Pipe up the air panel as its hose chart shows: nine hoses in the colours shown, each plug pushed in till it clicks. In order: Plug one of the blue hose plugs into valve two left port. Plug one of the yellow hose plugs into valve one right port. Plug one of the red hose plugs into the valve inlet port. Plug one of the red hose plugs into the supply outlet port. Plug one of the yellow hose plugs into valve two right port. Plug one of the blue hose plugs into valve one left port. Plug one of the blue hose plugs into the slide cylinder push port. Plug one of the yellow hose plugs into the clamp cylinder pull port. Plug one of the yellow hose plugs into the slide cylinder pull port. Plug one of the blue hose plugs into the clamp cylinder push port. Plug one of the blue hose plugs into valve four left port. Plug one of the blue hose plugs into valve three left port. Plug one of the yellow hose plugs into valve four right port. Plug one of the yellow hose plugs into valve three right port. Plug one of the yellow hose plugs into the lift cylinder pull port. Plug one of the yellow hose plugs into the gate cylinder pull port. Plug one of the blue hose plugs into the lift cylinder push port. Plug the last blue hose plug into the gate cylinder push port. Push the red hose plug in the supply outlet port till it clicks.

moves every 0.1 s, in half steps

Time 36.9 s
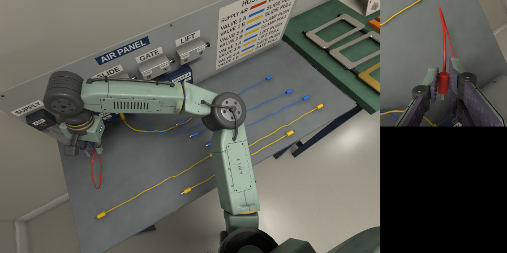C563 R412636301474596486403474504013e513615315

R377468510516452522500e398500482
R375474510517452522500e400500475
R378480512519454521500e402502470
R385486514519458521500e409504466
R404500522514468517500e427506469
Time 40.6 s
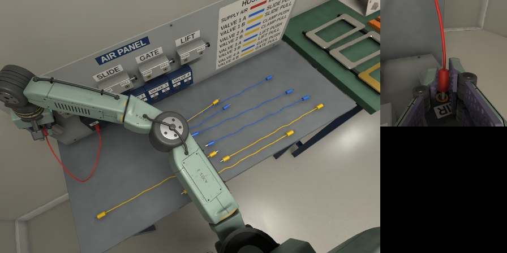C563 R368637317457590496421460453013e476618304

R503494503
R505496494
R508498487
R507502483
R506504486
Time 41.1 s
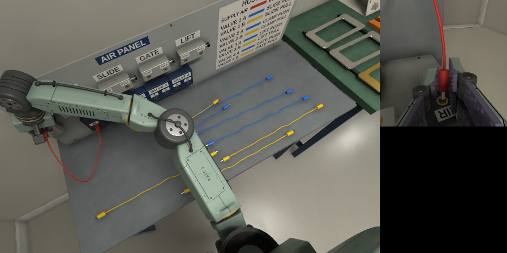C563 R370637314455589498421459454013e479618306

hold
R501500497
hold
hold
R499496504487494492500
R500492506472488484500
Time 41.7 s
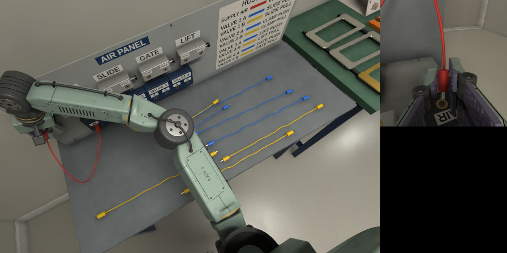C563 R370636314457590495421460454013e478618305

R498494507470486484500
R497498505485492492500
R496498508
R497498509
R495498510
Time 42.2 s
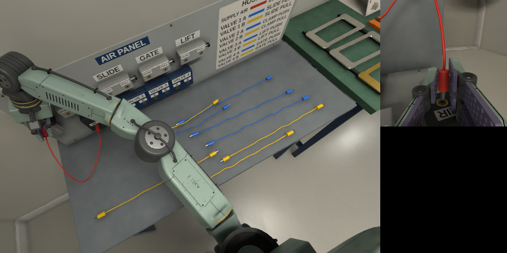C563 R369635316464591479421459454013e467617297

R495496512
R494494514
R493496517
R490498520
R488498523e452482442
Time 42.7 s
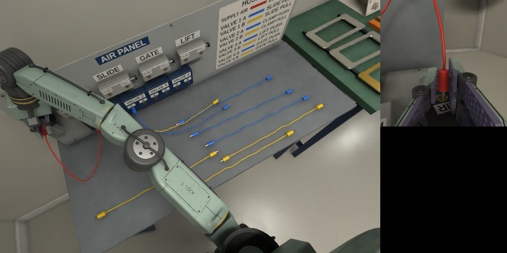C563 R369635317466591477421460454013e460615289

R489500525e458480440
Re476486466
hold
hold
hold
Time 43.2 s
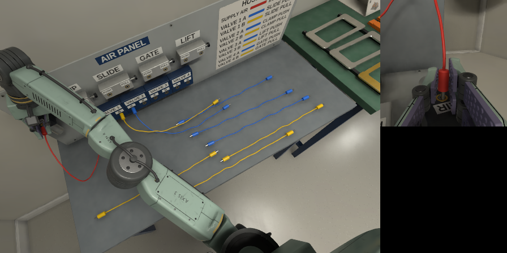C563 R369635317467591476421460454013e454613281

R490500520e525516547
R494500513e550530577
R498500507e552528572
R503500503e539516549
R503500501e521506527
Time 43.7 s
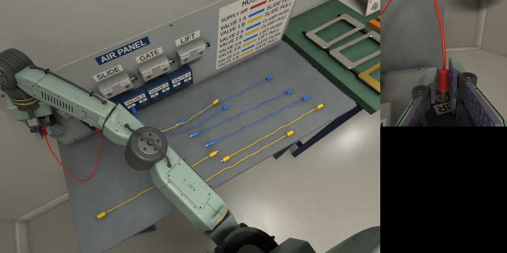C563 R369635317465591479421459454013e463618293

hold
hold
hold
R503502497500500500500
R506504492
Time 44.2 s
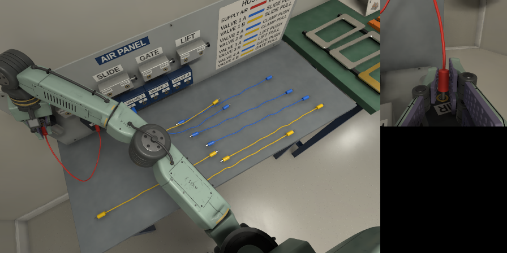C563 R369635317465591480421459454013e465618295

R503502495
R499500503
R496496508
R496494514
R493494517
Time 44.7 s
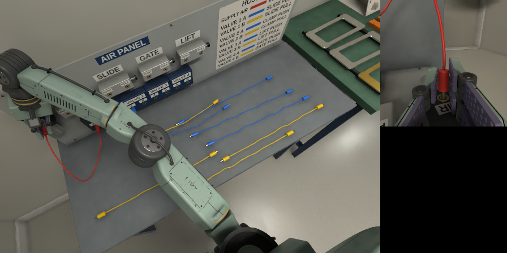C563 R369635317465591478421459454013e463618293

R492496519
R488498523
R491500524e458470436
Re470476451
hold
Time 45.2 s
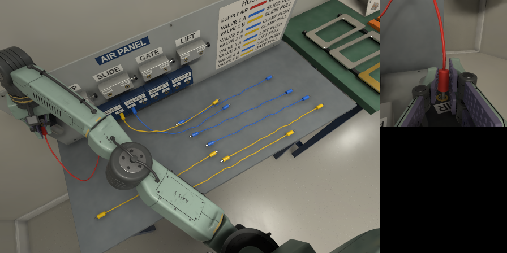C563 R369635317467591476421459454013e454612280

hold
hold
R490500522e528516548
R496500514
R501502508
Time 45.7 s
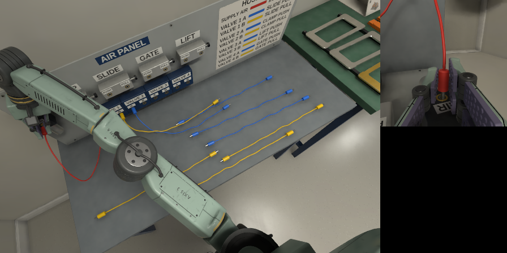C563 R369635317467592477421460454013e459615288

R505500503
R505500503
hold
hold
hold
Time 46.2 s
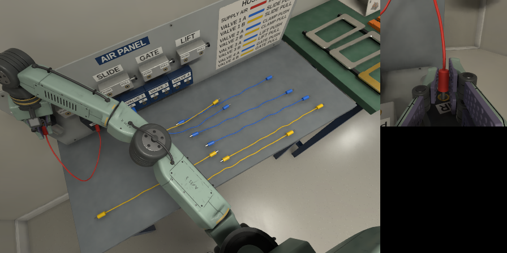C563 R369635317465591479421459454013e464618295

R501500497
R504500492
R502502493497498497500
R499504496494496495500
hold
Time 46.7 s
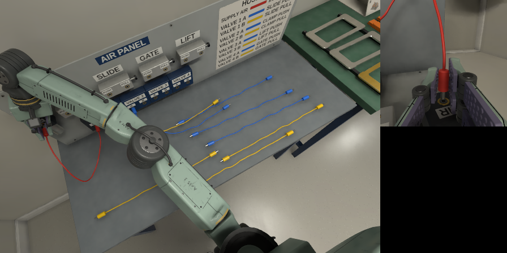C563 R370635316467591477421459454013e463618293

R497500499
hold
hold
hold
hold
R500502500497502509500
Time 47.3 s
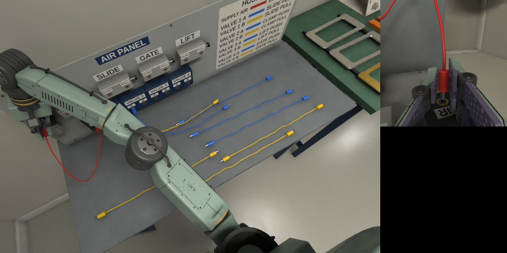C563 R369635316466591477421459454013e462617292

R500504500493502519500
R503504503491502524500
R503502501491502524500
R502500499494500514500
hold
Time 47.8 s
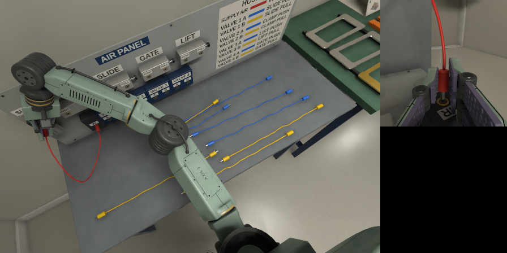C563 R370636316452583472428444458013e474627306

hold
hold
hold
R499500504
R498500507
R496500508499500503500
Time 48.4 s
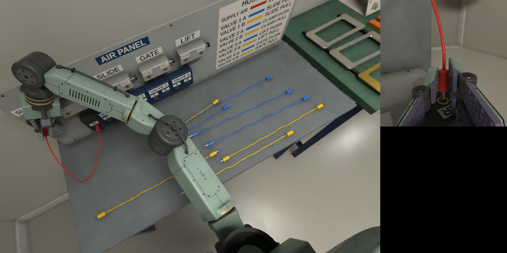C563 R370636317452583472428445458013e474627305

R495500506
R495500506
R495498506
R497498509
R497496509
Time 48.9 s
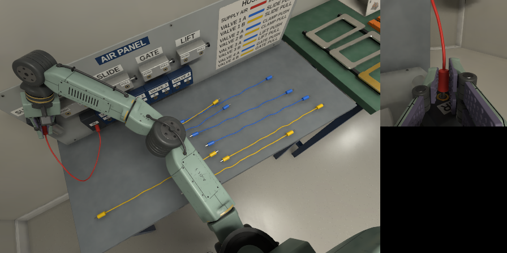C563 R369636318452583471429444458013e472626304

R499496509
R500496506503502501500
hold
hold
R499496509
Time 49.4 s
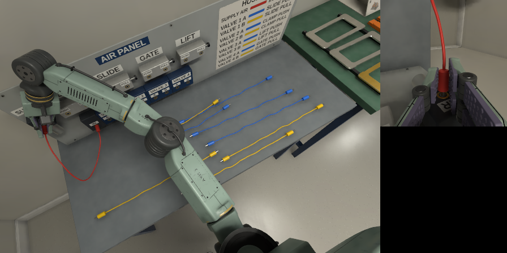C563 R368636319452583471429444458013e472626304

R496494514
R495494518
R494494521
R493496519
hold
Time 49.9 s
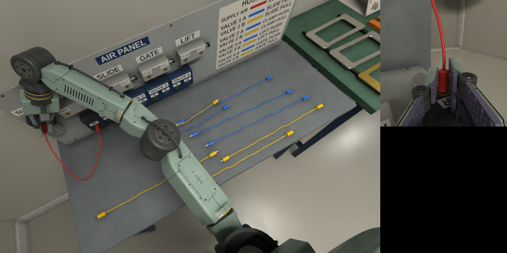C563 R368636320453583470429444458013e469624301

R499496509
R503496501
hold
R503496501
hold
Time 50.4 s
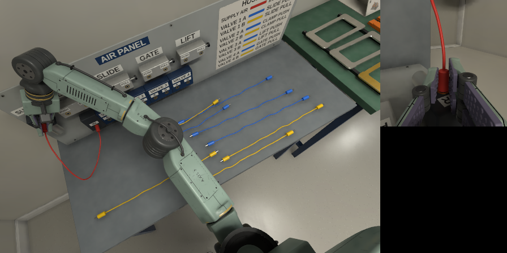C563 R368636320451583472429444458013e471625303

hold
R503496501500500500515
R503496501500500500509
hold
hold
R499502496502504499500
